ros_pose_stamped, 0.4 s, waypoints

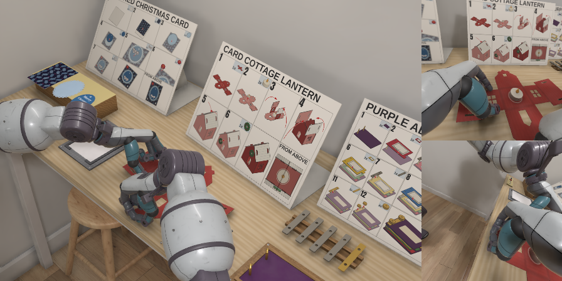R 644 17 -2, -14 0 -99, -6 100 1, 0, tips 24 49 132, 28 64 135, 9 54 82. L 777 107 20, 8 -57 -82, -99 -14 0, 26, tips 23 -25 153, 22 -89 155, 9 -55 79. Base. Camera 150 -786 1006, 53 57 -63, 73 -68 0
right_pose: {position: {x: 0.6443, y: 0.0175, z: -0.0024}, orientation: {x: 0.028, y: -0.997, z: -0.001, w: 0.070}}
right_gripper: {position: 0.0000}
right_thumb: {thumb_x: 0.0241, thumb_y: 0.0486, thumb_z: 0.1323}
right_index: {index_x: 0.0279, index_y: 0.0644, index_z: 0.1347}
right_middle: {middle_x: 0.0089, middle_y: 0.0540, middle_z: 0.0820}
left_pose: {position: {x: 0.7772, y: 0.1075, z: 0.0196}, orientation: {x: 0.721, y: -0.624, z: 0.228, w: 0.199}}
left_gripper: {position: 0.0264}
left_thumb: {thumb_x: 0.0227, thumb_y: -0.0253, thumb_z: 0.1534}
left_index: {index_x: 0.0222, index_y: -0.0889, index_z: 0.1548}
left_middle: {middle_x: 0.0086, middle_y: -0.0551, middle_z: 0.0790}
base: {forward: 0.0000, left: 0.0000, turn_left: 0.000}

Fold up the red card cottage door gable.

right_pose: {position: {x: 0.6489, y: 0.0170, z: -0.0045}, orientation: {x: 0.027, y: -0.997, z: -0.001, w: 0.070}}
right_gripper: {position: 0.0006}
right_thumb: {thumb_x: 0.0249, thumb_y: 0.0513, thumb_z: 0.1315}
right_index: {index_x: 0.0281, index_y: 0.0622, index_z: 0.1339}
right_middle: {middle_x: 0.0089, middle_y: 0.0555, middle_z: 0.0806}
left_pose: {position: {x: 0.7772, y: 0.1073, z: 0.0178}, orientation: {x: 0.722, y: -0.624, z: 0.225, w: 0.197}}
left_gripper: {position: 0.0105}
left_thumb: {thumb_x: 0.0217, thumb_y: -0.0354, thumb_z: 0.1515}
left_index: {index_x: 0.0234, index_y: -0.0790, index_z: 0.1530}
left_middle: {middle_x: 0.0086, middle_y: -0.0543, middle_z: 0.0796}
base: {forward: 0.0000, left: -0.0003, turn_left: 0.001}
